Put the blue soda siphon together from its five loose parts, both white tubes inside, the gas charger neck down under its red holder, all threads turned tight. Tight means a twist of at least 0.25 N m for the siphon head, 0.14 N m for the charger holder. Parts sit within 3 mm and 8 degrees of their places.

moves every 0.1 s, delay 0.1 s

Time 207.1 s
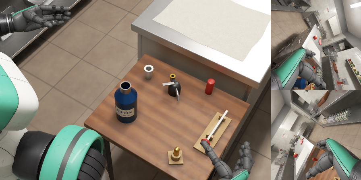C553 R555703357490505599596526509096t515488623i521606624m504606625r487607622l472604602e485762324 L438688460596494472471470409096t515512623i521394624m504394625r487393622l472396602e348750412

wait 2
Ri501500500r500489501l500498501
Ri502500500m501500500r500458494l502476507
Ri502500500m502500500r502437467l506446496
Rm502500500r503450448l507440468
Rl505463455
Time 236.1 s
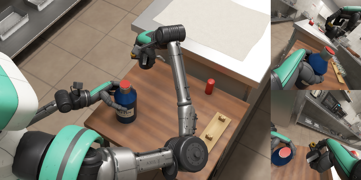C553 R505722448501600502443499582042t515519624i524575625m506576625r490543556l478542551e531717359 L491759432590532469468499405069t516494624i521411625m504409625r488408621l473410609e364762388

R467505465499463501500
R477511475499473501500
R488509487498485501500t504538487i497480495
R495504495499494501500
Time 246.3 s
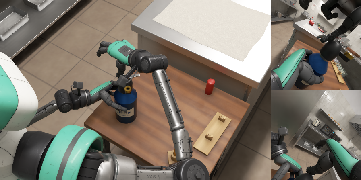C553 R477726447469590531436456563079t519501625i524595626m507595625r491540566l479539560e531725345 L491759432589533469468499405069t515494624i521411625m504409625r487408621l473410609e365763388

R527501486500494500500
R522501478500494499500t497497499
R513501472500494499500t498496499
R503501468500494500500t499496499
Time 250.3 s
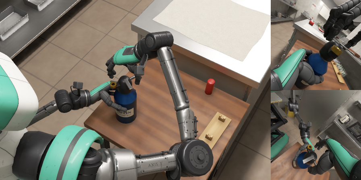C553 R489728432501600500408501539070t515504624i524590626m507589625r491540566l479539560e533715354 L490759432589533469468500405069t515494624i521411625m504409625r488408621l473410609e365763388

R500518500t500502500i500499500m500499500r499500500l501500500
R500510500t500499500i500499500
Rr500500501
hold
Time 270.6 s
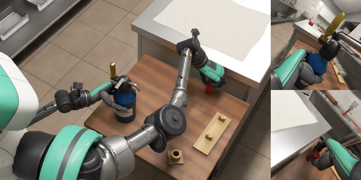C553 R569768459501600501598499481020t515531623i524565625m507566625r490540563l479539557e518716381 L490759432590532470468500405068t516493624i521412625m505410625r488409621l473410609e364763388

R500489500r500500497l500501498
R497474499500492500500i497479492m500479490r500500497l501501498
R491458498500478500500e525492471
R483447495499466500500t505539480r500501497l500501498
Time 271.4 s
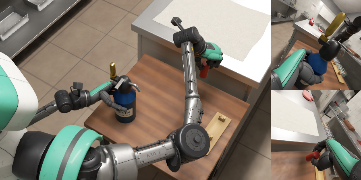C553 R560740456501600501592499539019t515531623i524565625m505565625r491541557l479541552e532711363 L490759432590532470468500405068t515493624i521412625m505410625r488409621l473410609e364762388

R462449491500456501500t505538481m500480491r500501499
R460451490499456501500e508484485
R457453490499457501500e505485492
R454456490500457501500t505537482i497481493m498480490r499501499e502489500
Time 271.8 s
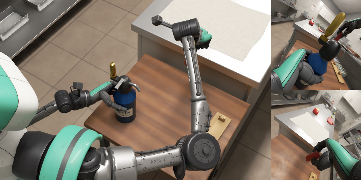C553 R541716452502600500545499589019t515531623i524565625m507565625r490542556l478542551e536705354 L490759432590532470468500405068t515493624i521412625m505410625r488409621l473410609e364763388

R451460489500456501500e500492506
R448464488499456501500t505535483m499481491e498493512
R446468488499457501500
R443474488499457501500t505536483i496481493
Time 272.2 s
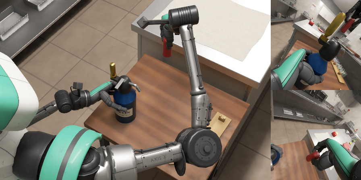C553 R520700447502600500484500599019t514531623i525564625m505565625r490542556l478542551e536701355 L490759432590532470468500405068t515493624i521412625m505410625r488409621l473410609e364763388

R440481487499456501500m500481491r500501500
R439489486499456501500
R438498486499456502500
R445505487499461502500
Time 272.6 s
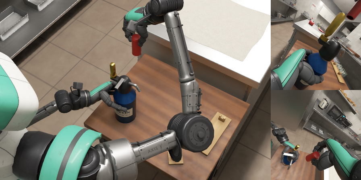C553 R496694441502600500429501570019t514531623i524565625m506565625r490543556l478542551e533700366 L490759432590532470468500405068t515493624i521412625m505410625r488409621l473410609e364763388

R458509490500469501500
R473508494500480501500
R487505497499490501500
R496502499
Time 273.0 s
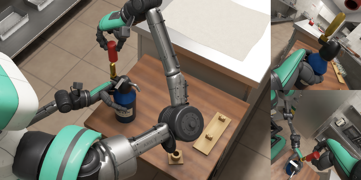C553 R480697438501600501408501538019t514531623i524565625m506565625r490543556l478542551e528703374 L490759432590532470468500405068t515493624i521412625m505410625r488409621l473410609e364763388

hold
hold
R499500500500499500500
hold
hold
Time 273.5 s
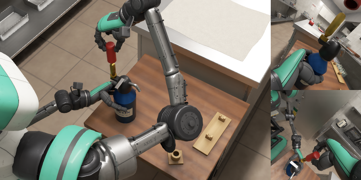C553 R479697437501600500407501536019t514530623i524565625m506565625r490543556l478542551e527704375 L490759432590532470468500405068t515493624i521412625m505410625r488409621l473410609e364763388

hold
R501503499501500501500
R502508498503500502500
R503516498503500502500
R502523499
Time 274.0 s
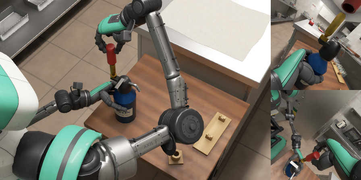C553 R480699437500600502407499536019t514530623i524565625m506565625r490543556l478542551e528705373 L490759432590532469468500405068t515493624i521412625m505410625r488409621l473410609e364763388

R501527499501500501500
R500527500e505510485
R500524500
R500519500
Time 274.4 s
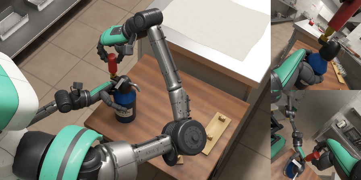C553 R480711437498600504407497536019t514530623i524565625m506565625r490543556l478542551e530711367 L490759432590532470468500405068t515493624i521412625m505410625r488409621l473410609e364763388

R500514500
R500508500500501500500
R500504500500504500500
R500501500500509500500
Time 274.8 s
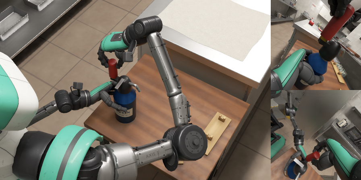C553 R480716437498600504407497537019t514531623i524565625m506565625r490543556l478542551e530713364 L490759432590532470468500405068t515493624i521412625m505410625r488409621l473410609e364763388

R500501500500517500500
R500501500500526500500
R500501500499541499500
R499501500499553499500
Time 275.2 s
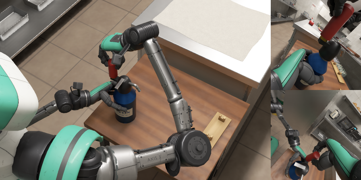C553 R480716437500600504422497563019t514531623i524565625m506565625r490543556l478542551e532713360 L490759432590532469468500405068t515493624i521412625m505410625r488409621l473410609e364763388

R499501500500558500500
R499501500501559500500
R499501501500560499500
R498500502500558499500e486487539 Lt504452488i499527498m499515498l501503501
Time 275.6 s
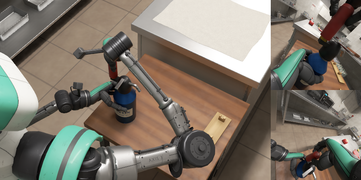C553 R479716437503600503495497600019t514531623i524565625m506565625r490543556l478542551e534709358 L490759432590532470468500405068t515493624i521412625m505410625r488409621l473410609e364763388

R498500502500550499500e488475536
R499500501500542499500e490468530
R499500501499537499500t507535484e491455524 Ll500502501
R499500502499537499500e489437519
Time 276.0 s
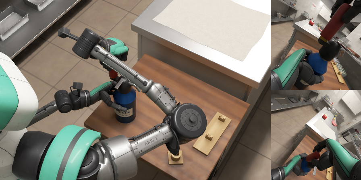C553 R479716437503600501560497580019t513531623i524564625m506565625r490543556l478542551e529701372 L490759432590532470468500405068t516493624i522412625m504410625r488409621l474410609e364763388

R500500502499539499500e483429516
R501500501500541499500e476434514 Ll500501500e501501499
R501500501500547499500e468440515
R502500501500554500500e460448517
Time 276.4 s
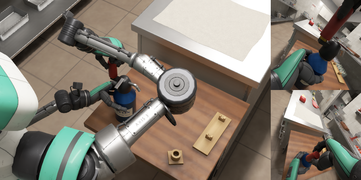C553 R479716438504600498594497533019t514530623i524565625m506565625r490543556l478542551e523674379 L490759432590532469468500405068t516493624i521412625m504410625r488409621l473410609e364763388

R502500502500558500500e458458516
R501500502500559500500e461471515
R501500501500553500500e466478511
R501501500499546500500e470481507
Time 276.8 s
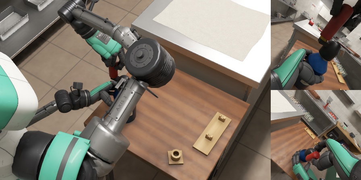C553 R479716438501600497592497461020t514530623i524564625m506565625r490543556l478542551e506656385 L490759432590532469468500405068t516493624i521412625m504410625r488409621l473410609e365763388

R501501499499541500500e467478503
R501501500500532500500e464476500
R501500501500523500500e467480499
R501500501500513500500
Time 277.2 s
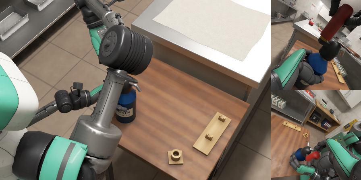C553 R480716438499600496551497414020t514530623i524564625m506565625r490543556l478542551e492647387 L491759432590533470468500405068t516493624i522412625m504410625r488409621l473410609e365763388

Re493497500
hold
hold
R500500500500498501500t505529488i498485495m499484493
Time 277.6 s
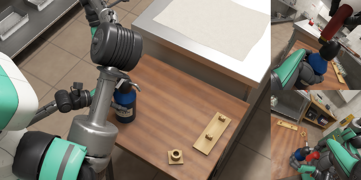C553 R480716438499600496544497410020t514530623i524565625m506565625r490543556l478542551e487644387 L491759432589533469468500405068t517493624i521412625m504410625r488409621l473410609e364763388

R500500500501495501500t502512497i499494499m500494498e507501498
R500501499502489501500t500499500i500501500m500501500e514502496 Lt501452488m501515498l499500500
R501501499503483502500e520503493
R502501499505472504500t499499500i500502500m500502500
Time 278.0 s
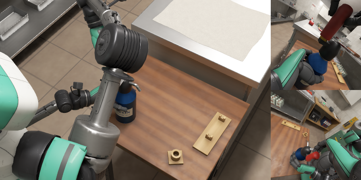C553 R480716438498600498551499414022t515529624i524565625m506566625r490543556l478542551e490644386 L490759432589533470468500405068t517493624i521412625m504410625r488409621l473410609e365763388

R502501499506462506500t500499500i500502500m500502500
R502499500507452509500t500495500i500505500m500505500r500499501l500500501
R502500500506446512500t500493500i500505500m500506500r500498503l500498503
R503500501504443513500t500494500m500504500r500497504l501497504e546513470
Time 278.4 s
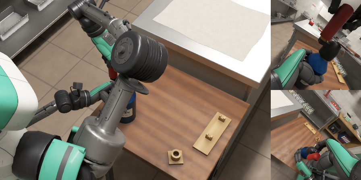C553 R480717438489599503587511452029t515525624i524568625m506569625r490543556l478542551e500642378 L490759432590533470468500405068t516494624i522412625m505410625r488409621l473409609e364763387

R503500502501442513500t500498500m500501500r500499506l500499504
R502500503499442511500l500500503
R500500503498442508500r500500504l500500503e527519482
R498500503498442504500t500501500
